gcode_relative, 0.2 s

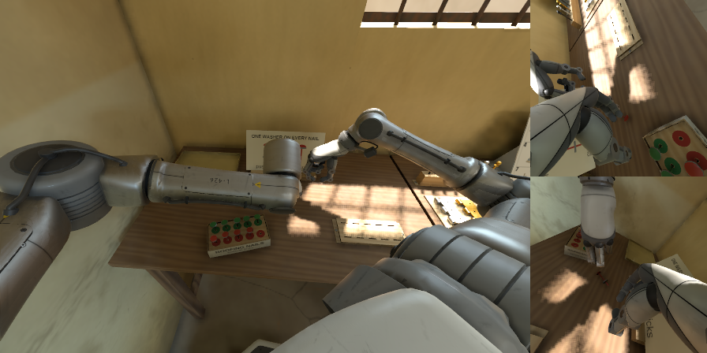R 419 -468 917, -8 8 -99, 72 70 0, 5, tips 17 36 122, 19 66 124, 7 47 80, -11 44 71. L 431 -295 914, 47 28 -84, 12 92 38, 57, tips 13 -14 134, 25 -88 135, 7 -88 135, -11 -43 71. Base. Head -34 43. Camera 122 -51 1386, 60 -41 -68, -57 -82 0

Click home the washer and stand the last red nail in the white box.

T1 G91 G1 X0.0 Y0.0 Z0.0 A0.0 B0.0 C0.0 S5.0
T2 G91 G1 X7.2 Y-15.3 Z-14.0 A-6.3 B6.0 C8.5 S57.3
